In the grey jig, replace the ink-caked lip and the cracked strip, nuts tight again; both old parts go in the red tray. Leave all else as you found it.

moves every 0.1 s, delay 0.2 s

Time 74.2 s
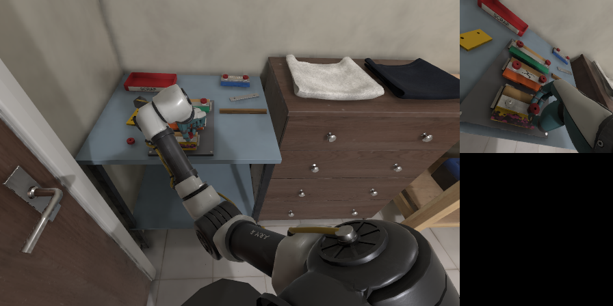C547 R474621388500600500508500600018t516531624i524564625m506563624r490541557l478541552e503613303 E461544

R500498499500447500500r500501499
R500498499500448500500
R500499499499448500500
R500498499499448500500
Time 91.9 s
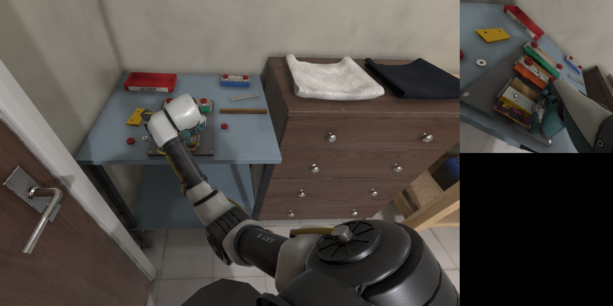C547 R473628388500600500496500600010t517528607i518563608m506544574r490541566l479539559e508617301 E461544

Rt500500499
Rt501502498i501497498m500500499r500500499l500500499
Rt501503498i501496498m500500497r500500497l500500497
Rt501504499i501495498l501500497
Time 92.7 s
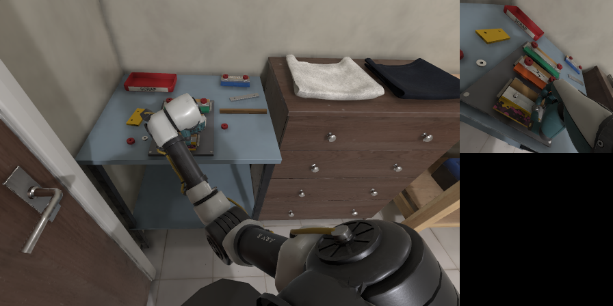C547 R473627388500600500496500600007t518531607i518561608m506544571r490541562l479539557e508617302 E461544

R500498499
R500497499
R500494499
R500490498t500501499
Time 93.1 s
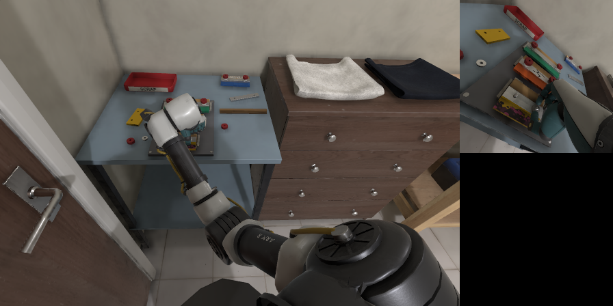C547 R473627388500600500496500600007t518531607i518561608m507544567r490541560l479540554e508617302 E461544

R500486499
R503484500m500500501
R513483503
R524485506
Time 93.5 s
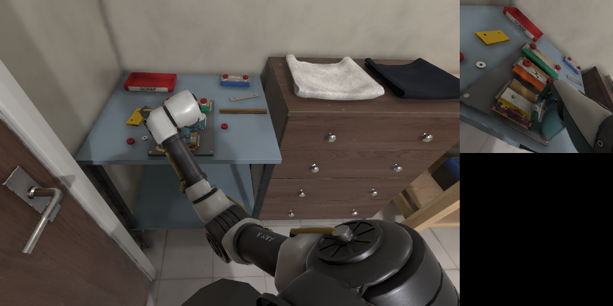C547 R474624388500600500496500600006t518531606i518560608m507544567r490541560l479540554e508616302 E461544

R536489510
R545494513
R545501513
R539509511
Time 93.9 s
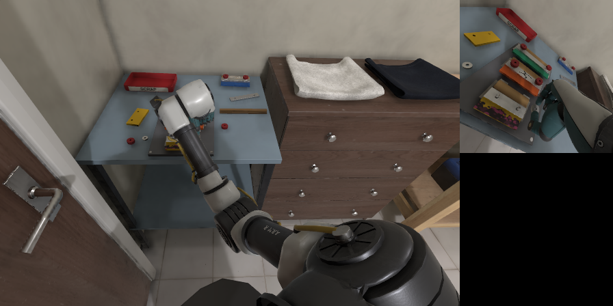C547 R483619391500600500496500600006t518531607i518560608m507544568r490541560l479540554e516615308 E461544

R526517507
R514523503
R505526500
R502525499
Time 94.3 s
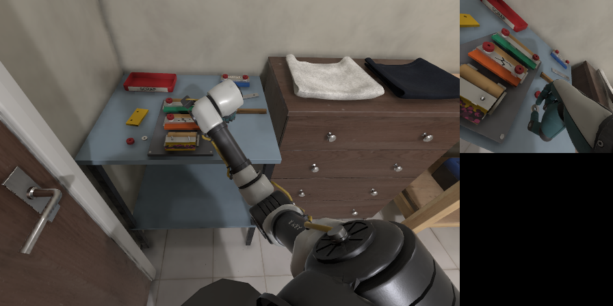C547 R499623396500600500496500600006t518531607i518560608m507544568r490541560l479540554e535615312 E461544

R500520499
R500514499i500498499
R500507499i500499500
R500502499t500499500i500501500
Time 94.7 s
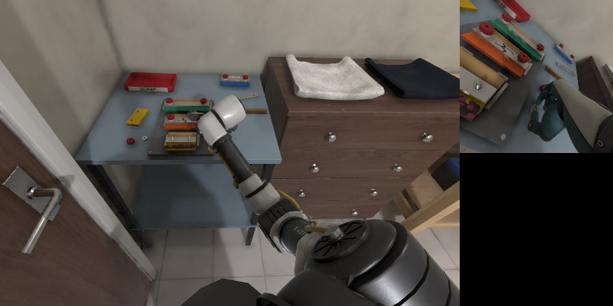C547 R501634397500600500496500600006t518531607i518560608m507544568r490541560l479540554e538618308 E461544

Rt500496501i500503500
Rt499494502i499506500
Rt499493501i499509500m500500503r500500502l500500502
Rt499496499m500500505r500498503l500499504
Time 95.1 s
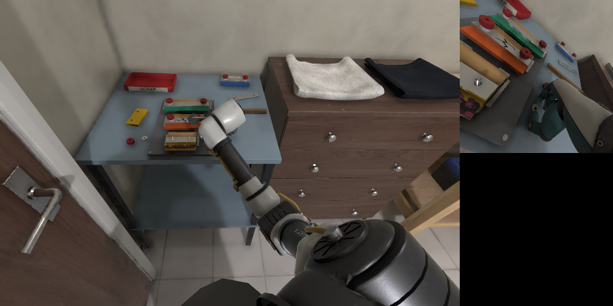C547 R501637397500600500496500600008t518529607i518561608m507544568r490541560l479540554e538619307 E461544

Rm500500505r500498503l500499504
Rr500499503
Rr500501503l500500502
R499496498m500500501r500500502
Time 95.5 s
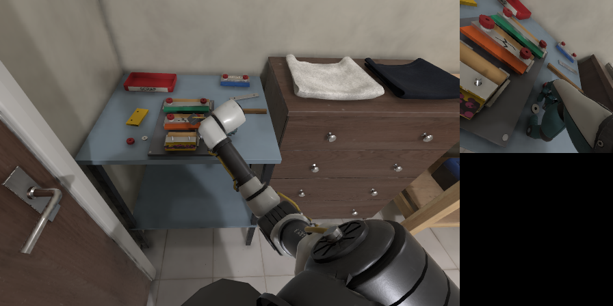C547 R501637397500600500496500600019t517523607i517570608m506544572r490540563l479539558e538619307 E461544

R499492498r500500502
R500484499
R500477499
R499473499
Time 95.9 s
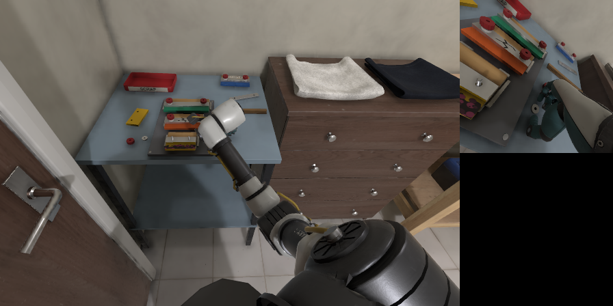C547 R501636396500600500496500600019t517523606i517570608m506544574r490540566l479539559e538619307 E461544

R496470498t499496500i499504500
R487472495502500500500
R477478491503500500500t500497500
R464486487504500500500
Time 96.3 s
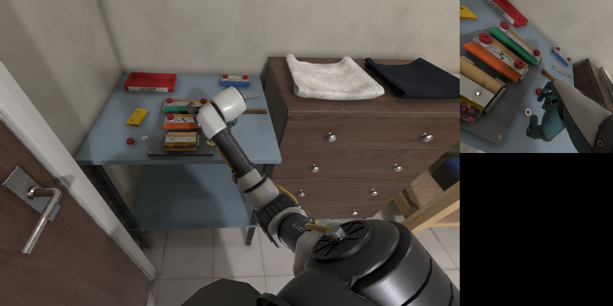C547 R500625396500600500496500600020t516522606i517571608m506544574r490540566l479539559e536616311 E461544

R456492485505500500500
R456499484505500500500
R462502486504500500500
R475503491503500500500
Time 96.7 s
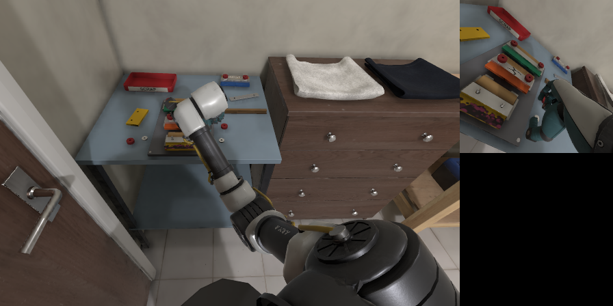C547 R487619392500600506496494600025t516519606i516574608m506544574r490540566l479539559e520617307 E461544

R485503494
R493502497
R498499498
hold
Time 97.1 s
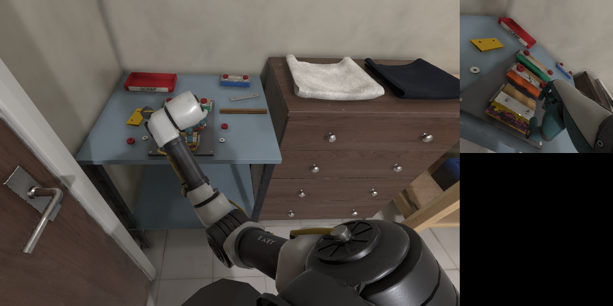C547 R475621389500599510496490599025t516519606i516574608m506544574r490540566l479539559e508617300 E461544

hold
hold
R496500499
R492502498
R486504498
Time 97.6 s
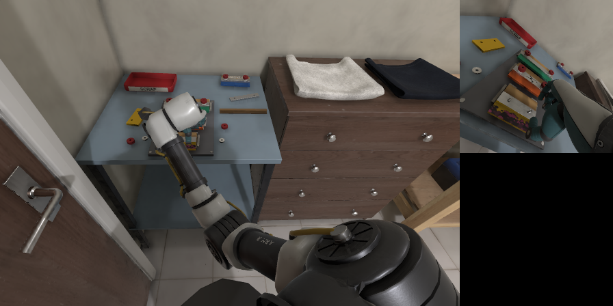C547 R474621388500599510496490599025t516519606i516574608m506544574r490540566l479539559e508617300 E461544

R483506497501500500500
R484508497
R488509498
R494508499
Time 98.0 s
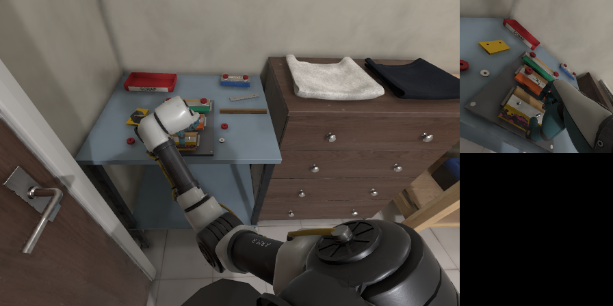C547 R468624388500599511496489599025t516519606i516574608m506544574r490540566l479539559e504617298 E461544

R498508499
R500506499
R500503498
hold
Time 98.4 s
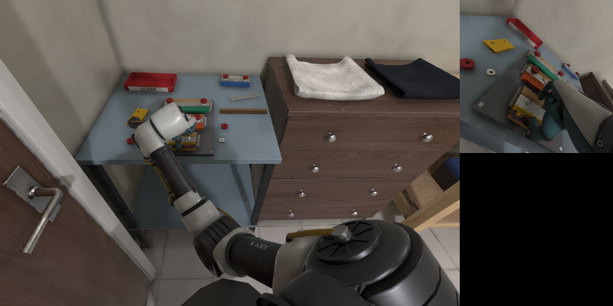C547 R466628388500599511496489599025t516519606i516574608m506544574r490540566l479539559e503617296 E461544

hold
Rt501505500i501495500
hold
Rt500504500i500495500
Ri501495500
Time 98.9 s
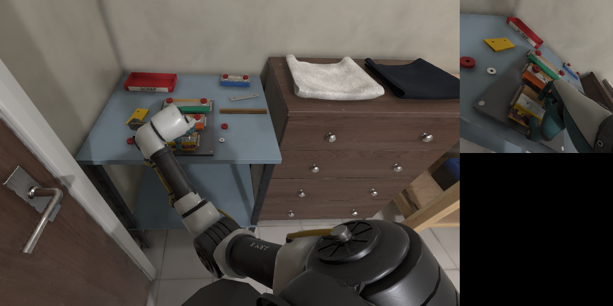C547 R466629388500599511496489599023t517520607i516573608m506544574r490540566l479539559e503617295 E461544

R500499499t500502500i501495500
Rt500502500i500495500
Rt500503500i500495500
Rt500504500i500495501
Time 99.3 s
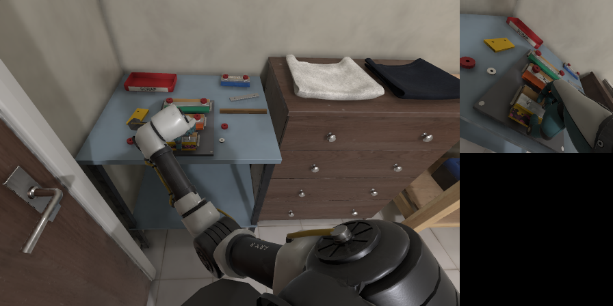C547 R466629388500599511496489599015t517525607i518566608m506544574r490540566l479539559e503617295 E461544

Rt500500499i500499500
Rt501503498i501497498m500500499r500500499l500500499
Rm500500497r500500497l500500498
Rt501504499i501495499l500500497
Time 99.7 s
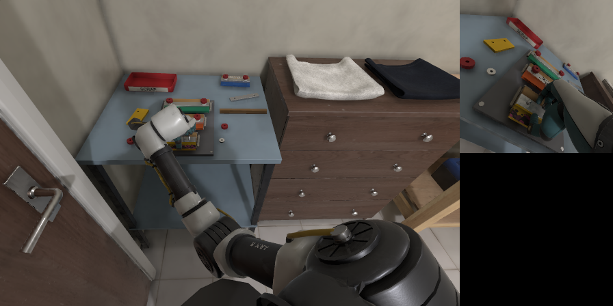C547 R466629388500599511496489599013t517526607i518564608m507544574r490540566l479539559e503617296 E461544

Rt500504499i501494498m500500497r500500497
Rt500504498m500500497r500500497l501501498
Rt500505498i501493497m500500497l501501498
R500499499i501492497m500500497r500501498l500501498
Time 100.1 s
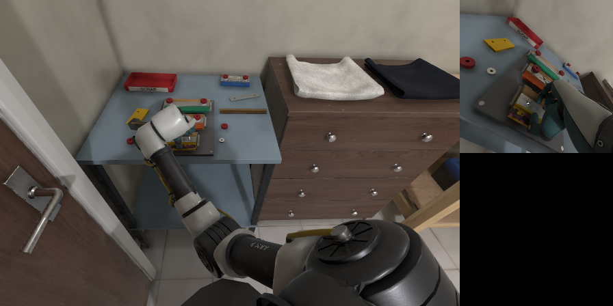C547 R466629388500599511496489599012t517527607i518564608m507544570r491540563l478539556e503617296 E461544

Rt500506497i501491496m500500497r500501498l500500498
R500498499
R500496499t501508497i502490496m500500497r499501498l500501498
R500495499
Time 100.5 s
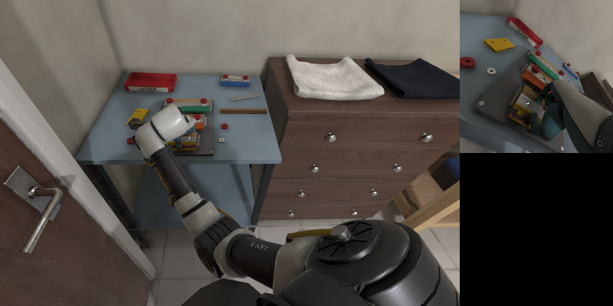C547 R466629388500599511496489599012t517527607i518564608m507544566r491541560l479540554e503617296 E461544

R500495499m500501498r500501498l500501498
R500495498
hold
Rt500508496i501491495m500500499r499501499
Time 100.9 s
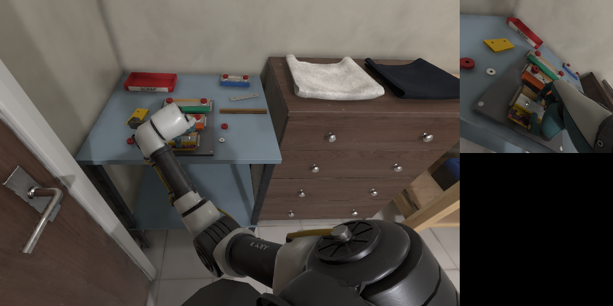C547 R466628388500599511496489599012t518527607i519564608m507544564r490542558l478542552e503617296 E461544

hold
hold
hold
R500498499
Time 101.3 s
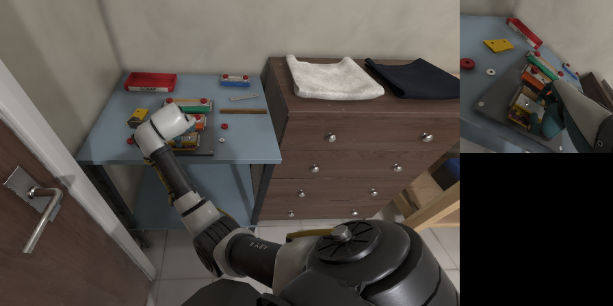C547 R466628388500599511496489599012t518527608i518564608m507545563r490543557l478542551e503617296 E461544

R500498499500499501500
R500497499
R500497499499500501500
R500497499499500502500
R501496499499500502500
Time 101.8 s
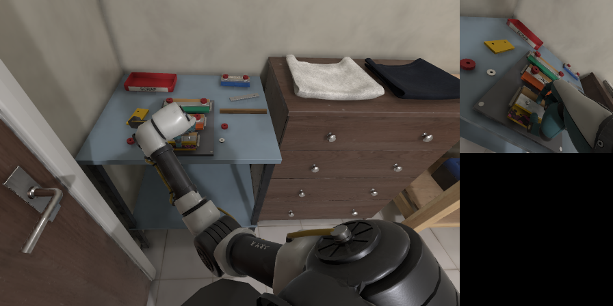C547 R466628388499599510495490599012t518527608i518564608m507545563r490543557l478542551e503617296 E461544

R501496499
R500495499499500501500
R500495499
R500494499
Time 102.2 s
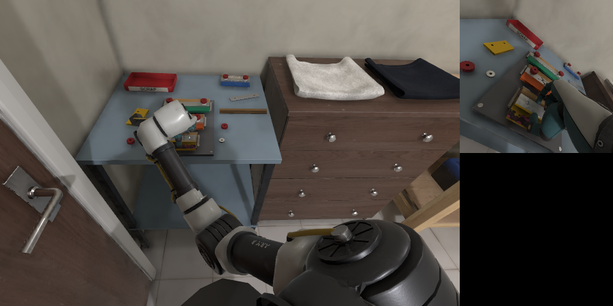C547 R466627388496600509496491599012t518527608i518564608m507545563r490543557l478542551e504617297 E461544

R500494498
R499494498
R499494499
R500494499
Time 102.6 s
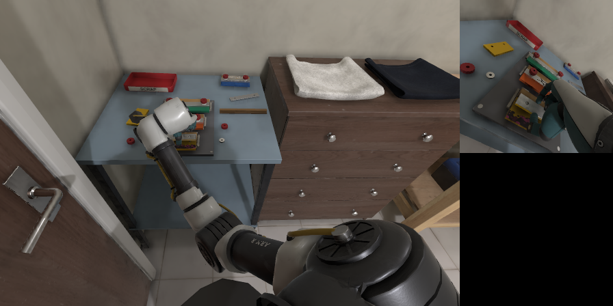C547 R466625388496600508496492600012t518527608i518564608m507545563r490543557l478542551e504617298 E461544

R500493499
R500492499
R500491498
R500491498
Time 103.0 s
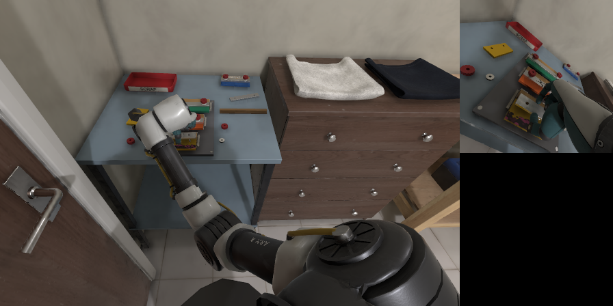C547 R466623388496600508496492600012t518527608i518564608m507545563r490543557l478542551e503616298 E461544

R500492499
R500494499
hold
hold
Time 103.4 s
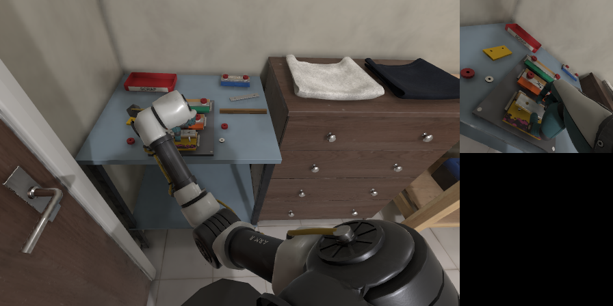C547 R466620388496600508496492600012t518527608i518564608m507545563r490543557l478542551e502615299 E461544

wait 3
R504496501500501500500
R509494503500503500500
R519492509500505500500
R528492514499507500500
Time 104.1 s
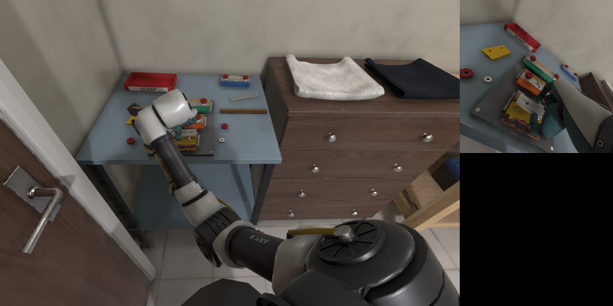C547 R467620389496600508497492600012t518527608i518564608m507545563r490543557l478542551e503615300 E461544

R536491518499510500500
R541492521499511500500
R544493522499512500500
R544494521499512500500
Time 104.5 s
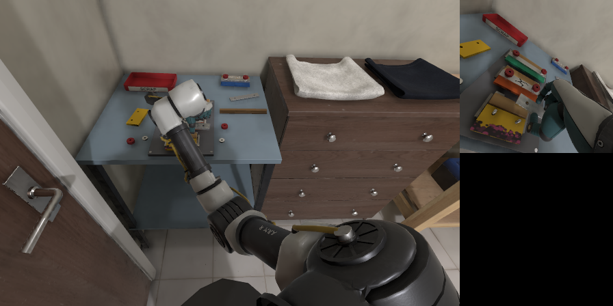C547 R480617395497600507509493599012t518527608i518564608m507545563r490543557l478542551e510614306 E461544

R543496521499512500500
R542499521499511500500
R543502522498511500500
R543503521498512500500
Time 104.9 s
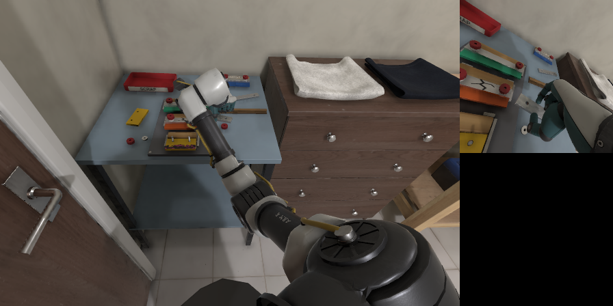C547 R499616405498600506526495596012t518527608i518564608m507545563r490543557l478542551e522611316 E461544

R539505519499511500500
R534509517500509500500
R525516512500506500500
R515522507500504499500
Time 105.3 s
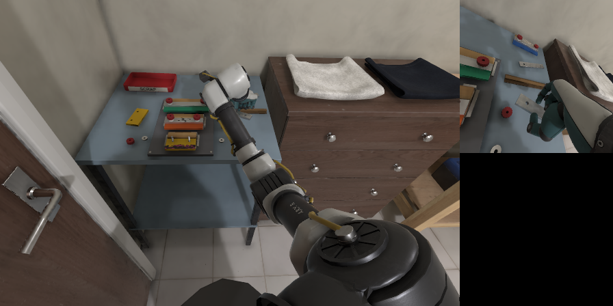C547 R516619414498600503542498591012t518527608i518564608m507545563r490543557l478542551e533606322 E461544

R507526502
R501526499500501500500
R500520498
R500513498t500506497i501493497
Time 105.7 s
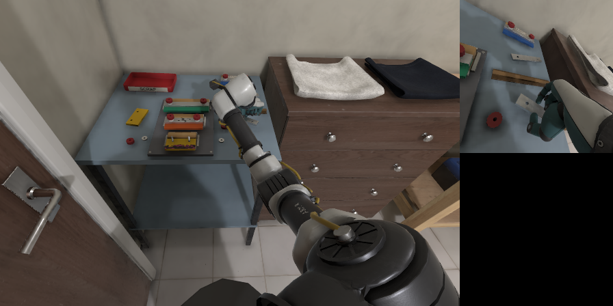C547 R522630418499600503546498589012t518527608i518564608m507545563r490543557l478542551e537606322 E461544

R500507499t500502499i500498499
R500503499t500499500i500501500
Rt500496500i500503500
Rt500494501i500506500
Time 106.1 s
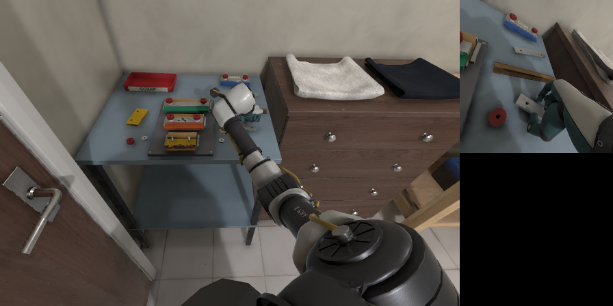C547 R522636418498600503547498588012t518527608i518564608m507545563r490543557l478542551e537608320 E461544

Rt499492500i499511500m500499505r500500502l500499501
Rt498495499i498508500m500498507r500498506l501498505
Rm500498507l500499504
Rt500500499i499501499m500500506r500500502l500499502
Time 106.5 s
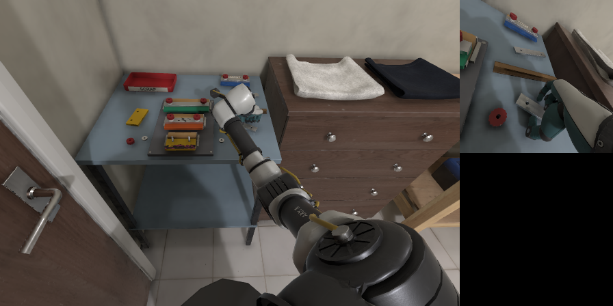C547 R522636418498600503547498588023t517520608i518573608m507544566r490542558l478541552e537608320 E461544

Rm500501504r500500502l500500502
Rm500501503l500500503
R499496499
R500492498r500500502l501500502
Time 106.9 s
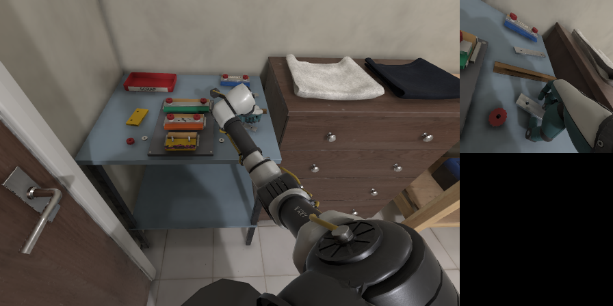C547 R522636418498600503547498588025t517519607i516575607m507543573r490541563l478540556e537608320 E461544

R500485498
R500478499r500500502
R500473499l500499501
R500472498
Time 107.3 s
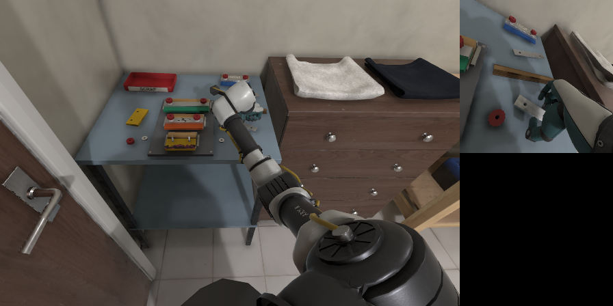C547 R522632418498600503547498588025t517519606i516575607m507543574r490541565l479540559e538608320 E461544

R500476498
R500482499
R500489499
hold
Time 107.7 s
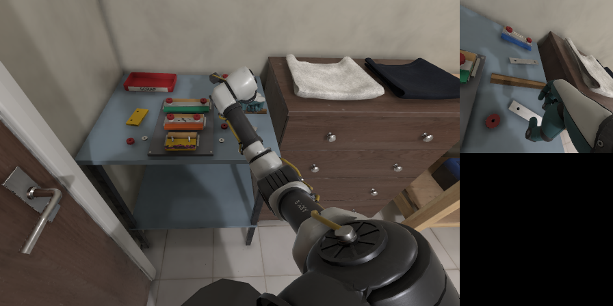C547 R522622418498600503547498588025t517519606i516575607m507543574r490541566l478539560e537605323 E461544

R500497498
hold
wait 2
Rt500499501i500502501m500500501
Rt500491510i499514506m499503512r500499505l501500501
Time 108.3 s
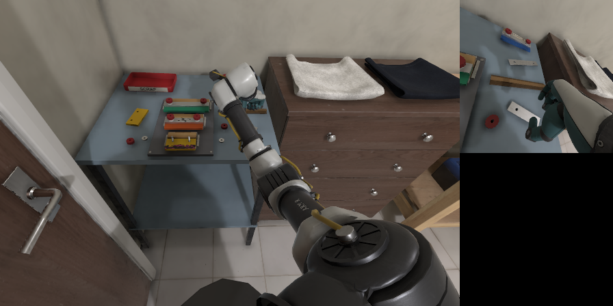C547 R522620418498600503547498588025t517519606i516575607m507543574r490541566l478539560e537604324 E461544

Rt500474514i501535506m497527535r499509529l501500515
Rt499459507i504544500m497565538r497545548l497521540
Rt497456490i505537493m499578518r495583533l490560539
Ri504520493m500555499r499572510l490583506
Rm501527492r500544490l493560486
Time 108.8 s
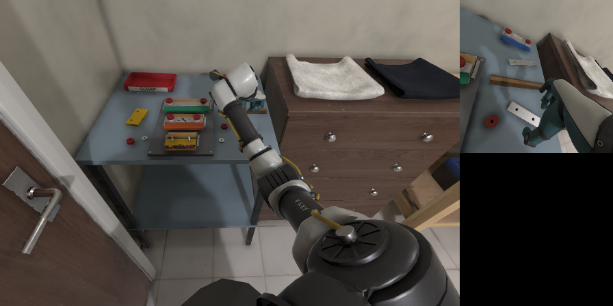C547 R522620418498600503547498588082t517493621i517610614m504571611r489551599l479540581e537604324 E461544

Rt500492493m500510496r502517491l499527481
Rl501508491
R498497498501498500500m500501499
R496495496501496500500r500501499
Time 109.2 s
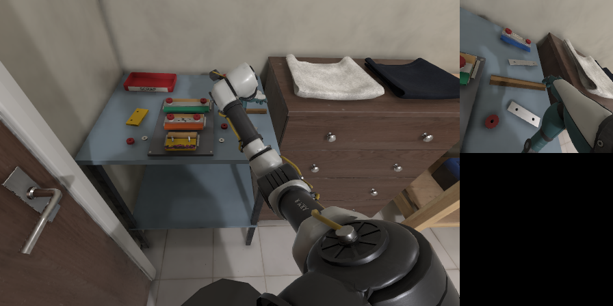C547 R522620418498600503547498588096t514464607i521629607m504629609r487627607l468621588e537604324 E461544

R490492493500489500500t500508507i500488510m500487510r500488510l502490511
R481491488500479500500t500512510m500488510r500488510
R473491482500470500500t500511508i500487509m500488509r500488509l502489510
R466492478500463500500t500508505l501495504
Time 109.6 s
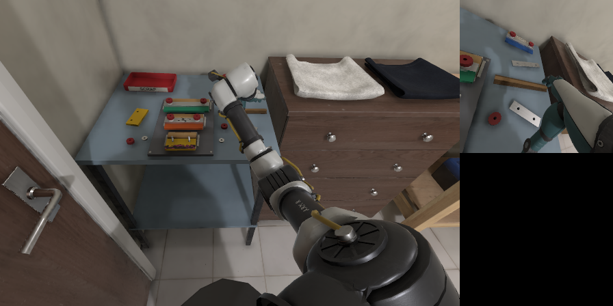C547 R520619416498600503539498592096t515465608i521627610m504627611r488628607l470622587e538605323 E461544

R462492477500459500500t500505503i500495503m500495503r500495503l500497503
R461493476500458500500t500504502
R460494476500457500500t500503502i500500501m500500501
R460496476500457501500t500498498i500498501m500498501
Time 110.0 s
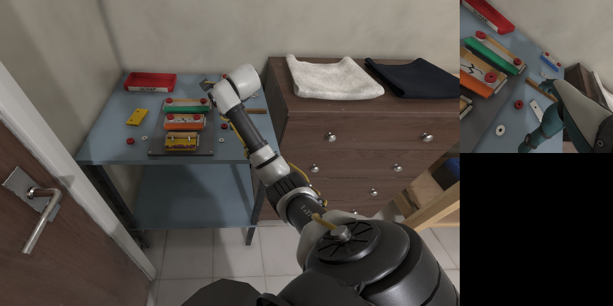C547 R506616408497600502489498599096t515478617i521614619m504615620r488616616l472612597e543607320 E461544

R460499476500457501500t500495498i500499501m500499501
R460501475500457501500t500500499m500499500
R461502476500458501500t500506502i500496501m500498500
R460503476500457500500t500504502i500500499m500500499
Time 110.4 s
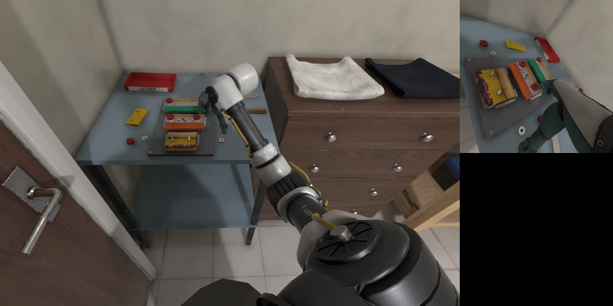C547 R490616398497600500432498573096t515478618i521612621m504613622r488614617l471611598e542607321 E461544

R462503477500459500500t500503501i500499500m500499500
R466503479499464501500t500507502i500497501m500498501
R474502484500472501500t500512504i500493503m500496502
R484501489500481500500t500510503m500497501
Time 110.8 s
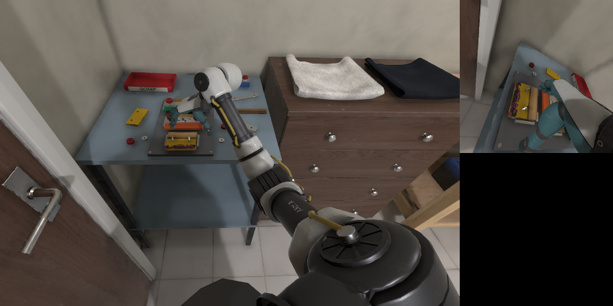C547 R473618388498600499402498519096t515482619i521611621m504612621r488614617l471611598e530604323 E461544

R492500493500490500500t500493498i500505498m500503499
Rm500504499
hold
hold
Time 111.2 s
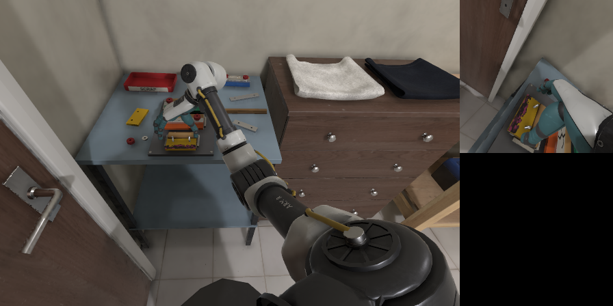C547 R465619384498600497401498488096t515491622i521606623m504610622r488614617l471611598e521601324 E461544

R500499499i500501500
hold
hold
hold
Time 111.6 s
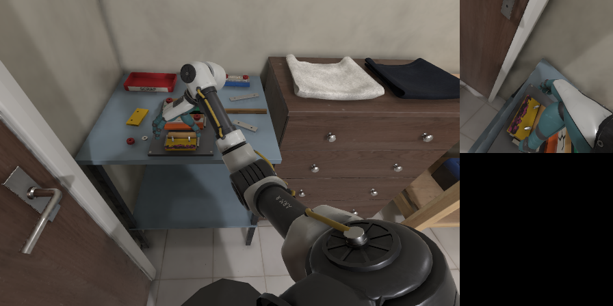C547 R465619384498600497401497488096t515481619i521612620m504613622r488614617l471611598e521601324 E461544

R500501498
R500506498
R500512498
R500515499
R500513499
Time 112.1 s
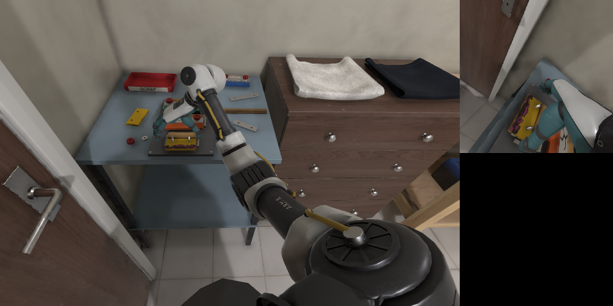C547 R465622384498600497401497488096t515481619i521613620m504613622r488614617l471611598e521602324 E461544

R500511498t500504502i500494503m500494503r500495503l500495503
R500507498t500511505i500488505m500488503r500489504l501491506
R500503499i500488504m500488503r500489503l501491506
Rt500509503i500491502m500490501r500490501l501492505
